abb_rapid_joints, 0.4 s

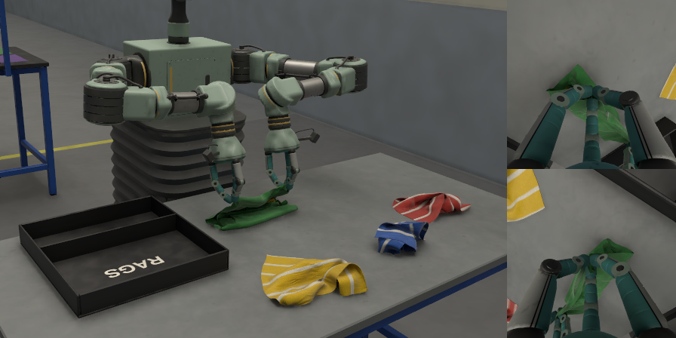R joints 94 30 -95 122 -138 104 60, 466 -99 88, 28 0 -96, -96 0 -28, 1, tips 0 -11 145, 6 1 147, -8 3 148. L joints 94 28 -96 122 -138 103 63, 456 83 81, 27 0 -96, 96 0 27, 1, tips 0 10 146, 7 -3 147, -9 -4 147. Torso joints 344. Base. Camera 1580 -873 655, -75 56 -34, 59 81 4
T_ROB_R: MoveAbsJ [94.1,30.5,-95.4,121.7,-137.8,103.8,59.7], vmax, fine, tool0;
T_ROB_R: g_MoveTo 0.7;
T_ROB_R: Set_thumb [0.0,-11.3,145.3];
T_ROB_R: Set_index [5.5,0.7,147.4];
T_ROB_R: Set_middle [-7.5,3.2,147.8];
T_ROB_L: MoveAbsJ [94.0,27.8,-96.5,122.2,-137.7,103.4,63.4], vmax, fine, tool0;
T_ROB_L: g_MoveTo 1.5;
T_ROB_L: Set_thumb [0.0,9.6,146.1];
T_ROB_L: Set_index [6.5,-2.5,147.4];
T_ROB_L: Set_middle [-8.9,-3.7,147.3];
Set_torso [344.3];
Set_base [0.0,0.0,0.0];

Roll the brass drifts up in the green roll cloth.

T_ROB_R: MoveAbsJ [91.7,30.1,-97.5,119.4,-143.7,100.6,60.3], vmax, fine, tool0;
T_ROB_R: g_MoveTo 33.2;
T_ROB_R: Set_thumb [0.0,12.1,130.6];
T_ROB_R: Set_index [-27.6,-15.7,117.3];
T_ROB_R: Set_middle [25.9,-15.3,118.4];
T_ROB_L: MoveAbsJ [92.0,27.4,-98.6,119.7,-143.6,100.5,64.0], vmax, fine, tool0;
T_ROB_L: g_MoveTo 32.6;
T_ROB_L: Set_thumb [0.0,-14.8,129.9];
T_ROB_L: Set_index [-26.6,15.3,118.0];
T_ROB_L: Set_middle [23.8,13.9,119.0];
Set_base [-0.1,0.0,0.0];
